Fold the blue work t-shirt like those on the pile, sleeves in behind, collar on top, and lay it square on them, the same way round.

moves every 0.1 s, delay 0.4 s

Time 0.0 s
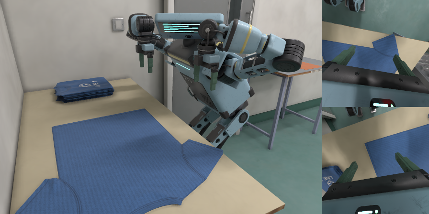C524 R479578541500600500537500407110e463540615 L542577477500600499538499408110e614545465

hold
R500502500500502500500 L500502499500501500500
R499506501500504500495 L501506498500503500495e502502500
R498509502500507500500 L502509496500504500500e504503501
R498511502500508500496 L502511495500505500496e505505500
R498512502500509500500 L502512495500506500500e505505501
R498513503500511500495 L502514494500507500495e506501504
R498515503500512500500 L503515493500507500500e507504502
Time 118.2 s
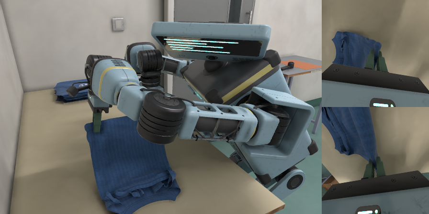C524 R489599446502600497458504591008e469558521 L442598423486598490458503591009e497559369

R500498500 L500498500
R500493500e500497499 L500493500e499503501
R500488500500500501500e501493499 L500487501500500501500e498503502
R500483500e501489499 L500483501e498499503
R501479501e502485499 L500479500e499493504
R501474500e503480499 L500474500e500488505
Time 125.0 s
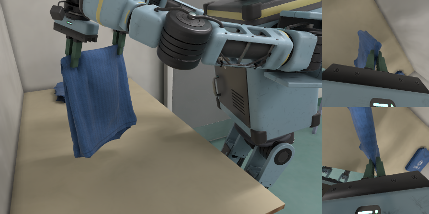C524 R458540458477597511414475543007e487496527 L434539412473596502413475543008e508517374

R477496503502489507500 L496495498503489506500
R477495502501488507500 L496495499503489506500
R476496502501488508500 L496496499503489507500
R476496502501489508500 L497496500502490508500
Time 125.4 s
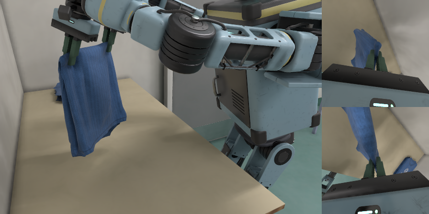C524 R448538460467594510410466527007e487496528 L433537411464593502410465527008e510518370

R477496501501489508500 L497496500502490508500
R477495500500489508500e498507508 L496496500502490507500
R477496500500489508500 L496496501502490507500
R477496501500489508500 L496496502501490508500
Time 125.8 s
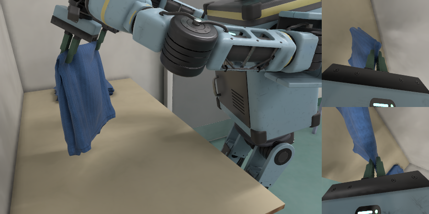C524 R437536461456590505411456511007e487497530 L431535410455589499411455511008e510519368

R478495500499490508500 L496495502500490508500e501497500
R479497499499490508500 L496496502500491508500
R479497499499490508500 L496496502500491508500
R480497499498491507500 L496498502500491507500
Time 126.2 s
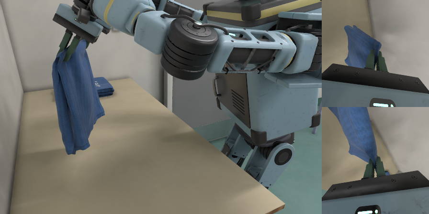C524 R427535462446584498416446496007e486499533 L429534411446584493416446497008e510521367

R481497499498491507500 L496497503500492507500
R482497499498491507500 L496497503499492507500
R483497498498492507500 L496497503499492507500
R483497498498492507500 L496497503499493506500
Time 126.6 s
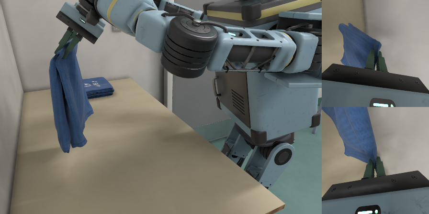C524 R418533462438577488424436485007e486501536 L427532411438577485425436486008e510520368

R484497498498493506500 L496497503499494506500
R485497498497493505500 L496498503498494506500
R487498498497493505500 L497498503498494506500
R488499499498494505500 L497498502498495505500
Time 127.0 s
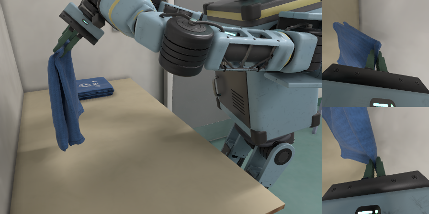C524 R410532461432570478433429478007e485505539 L426531413433570476434429478008e509520371

R489498498498495505500 L497498502499495504500
R490497498498496505500 L497499502499495504500
R491498498498496504500 L498499502499496504500
R492499498498496503500 L498499502499497503500
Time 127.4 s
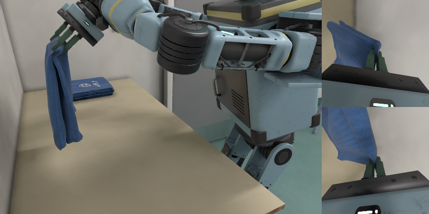C524 R404531460430565469440424474007e484508541 L424530414430564469441423475008e508520374

R494499499499497503500 L498498502499498503500
R496499500499498502500 L499499501499498502500
hold
hold
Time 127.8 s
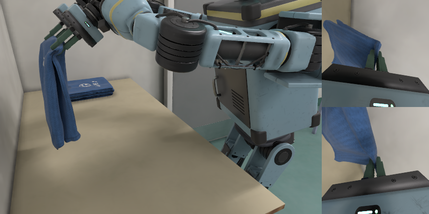C524 R399531460429559463447420473007e484510541 L423530415429559463447420472008e507520377

hold
hold
hold
hold
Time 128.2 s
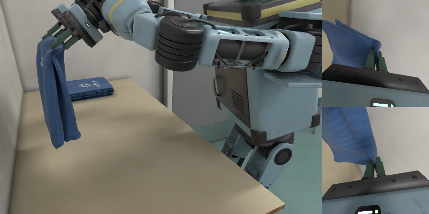C524 R398530459429557459450418472007e484511541 L422530415428557460450418472008e507520378

hold
Re498508499
Re496518497
R500500499e496523496
Re496523495
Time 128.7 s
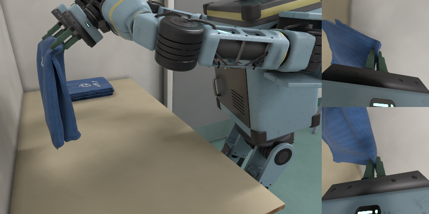C524 R398530459429557459450418472007e484511542 L422530415428557460450418472008e507520378

Re496523494
R500499500e497523493
Re498523491
Re499523489
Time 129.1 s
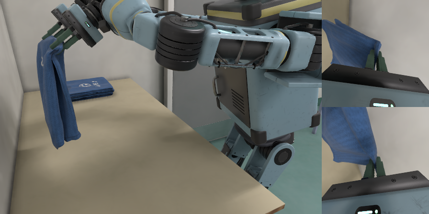C524 R398530459429557459450418472007e483517541 L422529415428557460450418472008e507519378

Re499522488
Re499521487
R500500501e500521486
Re501520484
